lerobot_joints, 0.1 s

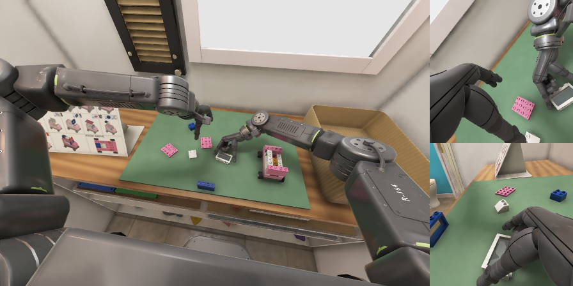R joints 74 22 -97 68 140 -62 -34, 462 22 38, -67 21 -71, 29 96 0, 56, tips 13 -9 104, 13 84 106, 5 37 63, -8 34 56, -18 33 50. L joints 108 47 -105 127 63 -66 72, 473 103 182, 0 0 -100, -96 27 0, 81, tips 12 10 103, 20 -89 104, 5 -90 105, -9 -34 56, -18 -33 50. Torso joints 674. Base. Head 8 51. Camera 129 12 538, 62 9 -78, 15 -99 0
{"right_j1.pos": 73.8, "right_j2.pos": 21.9, "right_j3.pos": -97.1, "right_j4.pos": 68.0, "right_j5.pos": 140.2, "right_j6.pos": -61.7, "right_j7.pos": -34.2, "right_grip.pos": 70, "right_thumb_x.pos": 12.6, "right_thumb_y.pos": -9.0, "right_thumb_z.pos": 103.7, "right_index_x.pos": 12.6, "right_index_y.pos": 83.6, "right_index_z.pos": 105.6, "right_middle_x.pos": 5.2, "right_middle_y.pos": 36.7, "right_middle_z.pos": 62.5, "right_ring_x.pos": -8.4, "right_ring_y.pos": 33.7, "right_ring_z.pos": 55.8, "right_little_x.pos": -17.6, "right_little_y.pos": 33.1, "right_little_z.pos": 50.2, "left_j1.pos": 108.4, "left_j2.pos": 47.3, "left_j3.pos": -105.1, "left_j4.pos": 127.3, "left_j5.pos": 63.4, "left_j6.pos": -66.4, "left_j7.pos": 72.1, "left_grip.pos": 100, "left_thumb_x.pos": 12.3, "left_thumb_y.pos": 10.4, "left_thumb_z.pos": 103.2, "left_index_x.pos": 20.1, "left_index_y.pos": -88.9, "left_index_z.pos": 104.4, "left_middle_x.pos": 5.2, "left_middle_y.pos": -89.7, "left_middle_z.pos": 105.4, "left_ring_x.pos": -8.6, "left_ring_y.pos": -33.6, "left_ring_z.pos": 55.6, "left_little_x.pos": -18.2, "left_little_y.pos": -32.8, "left_little_z.pos": 50.2, "t1.pos": 674.1, "forward.pos": 0.0, "left.pos": 0.0, "turn_left.pos": 0.0, "pan.pos": 8.5, "tilt.pos": 51.3}

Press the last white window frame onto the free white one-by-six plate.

{"right_j1.pos": 72.4, "right_j2.pos": 21.2, "right_j3.pos": -96.9, "right_j4.pos": 66.5, "right_j5.pos": 139.7, "right_j6.pos": -61.6, "right_j7.pos": -35.4, "right_grip.pos": 64, "right_thumb_x.pos": 12.6, "right_thumb_y.pos": -3.9, "right_thumb_z.pos": 105.2, "right_index_x.pos": 12.6, "right_index_y.pos": 81.1, "right_index_z.pos": 106.2, "right_middle_x.pos": 5.2, "right_middle_y.pos": 36.6, "right_middle_z.pos": 62.0, "right_ring_x.pos": -8.4, "right_ring_y.pos": 33.8, "right_ring_z.pos": 54.8, "right_little_x.pos": -17.6, "right_little_y.pos": 32.1, "right_little_z.pos": 50.2, "left_j1.pos": 108.4, "left_j2.pos": 47.3, "left_j3.pos": -105.1, "left_j4.pos": 127.3, "left_j5.pos": 63.4, "left_j6.pos": -66.4, "left_j7.pos": 72.1, "left_grip.pos": 100, "left_thumb_x.pos": 12.4, "left_thumb_y.pos": 9.8, "left_thumb_z.pos": 103.6, "left_index_x.pos": 20.0, "left_index_y.pos": -89.0, "left_index_z.pos": 104.7, "left_middle_x.pos": 5.1, "left_middle_y.pos": -89.2, "left_middle_z.pos": 105.3, "left_ring_x.pos": -8.7, "left_ring_y.pos": -33.4, "left_ring_z.pos": 56.1, "left_little_x.pos": -18.0, "left_little_y.pos": -32.9, "left_little_z.pos": 50.2, "t1.pos": 674.1, "forward.pos": 0.0, "left.pos": 0.0, "turn_left.pos": 0.0, "pan.pos": 8.4, "tilt.pos": 51.3}
